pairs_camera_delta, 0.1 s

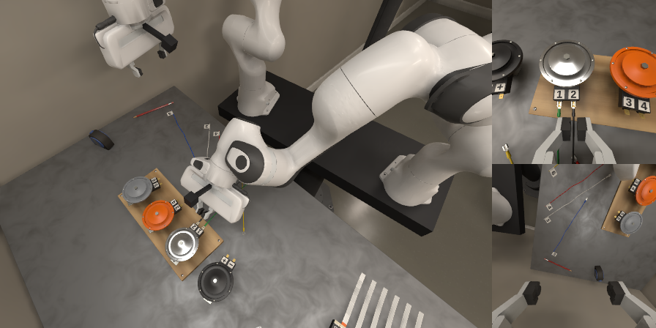R -250 -266 618, 5 59 80, -49 72 -50, 80. L -121 136 668, -44 86 27, -79 -51 34, 7. Camera 706, -2 -54 -84

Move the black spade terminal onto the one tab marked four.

R: position x=+0 y=+0 z=+0 | L: position x=-2 y=+6 z=+4 grip=+1
